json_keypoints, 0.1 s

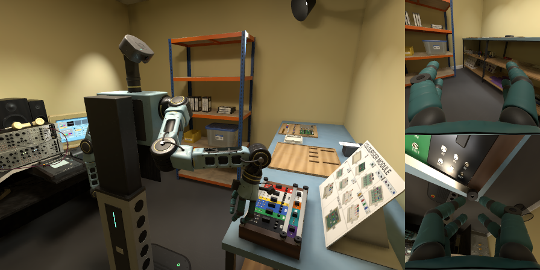R -117 -565 942, -13 22 -97, -87 -49 1, 22, tips 18 -19 131, 19 19 131, -19 18 131, -19 -18 131. L 204 260 733, 83 -54 10, -55 -84 4, 112, tips 19 66 131, 19 -66 131, -19 -66 131, -19 66 131. Base. Camera -698 -720 1401, 86 42 -28, 44 -90 -2
{"right": {"points": [-100.8, -591.5, 1058.3, -98.4, -554.4, 942.3, -135.1, -575.0, 942.6], "thumb": [18.3, -19.0, 131.0], "index": [18.6, 19.3, 131.0], "middle": [-18.6, 18.1, 130.9], "ring": [-18.6, -17.9, 130.7]}, "left": {"points": [104.4, 325.6, 721.1, 168.3, 205.4, 735.3, 240.6, 315.4, 730.4], "thumb": [18.6, 66.1, 131.1], "index": [18.6, -66.0, 131.1], "middle": [-18.6, -66.0, 131.1], "ring": [-18.6, 66.1, 131.0]}, "base": [0.0, 0.0, 0.000]}

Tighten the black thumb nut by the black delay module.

{"right": {"points": [-95.9, -586.5, 1058.9, -114.4, -553.3, 943.1, -132.9, -590.9, 942.9], "thumb": [18.3, -19.4, 131.0], "index": [18.6, 18.8, 130.9], "middle": [-18.6, 18.8, 131.1], "ring": [-18.6, -19.9, 130.7]}, "left": {"points": [104.4, 325.6, 721.1, 168.3, 205.4, 735.4, 240.6, 315.3, 730.3]}, "base": [-0.1, 0.1, 0.000]}
